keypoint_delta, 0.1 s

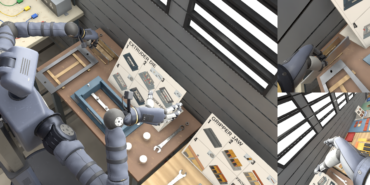R 164 1198 652, 44 40 80, 88 -3 -47, 96, tips 15 -12 123, 21 106 124, 4 106 125, -13 107 122, -28 104 102. L -159 1705 1253, -1 100 1, -85 0 -52, 0, tips 17 -39 124, 21 -55 127, 5 -52 125, -13 -47 122, -28 -49 109. Base. Camera 2677, 5 87 49, 100 -6 0

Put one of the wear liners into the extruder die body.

R499500498501499501501500500t500500500i500500500m500500500r500500500l500500500 L473491462496500499503500503t503464480i498527487m500508496r502505497l500500500 B500500500
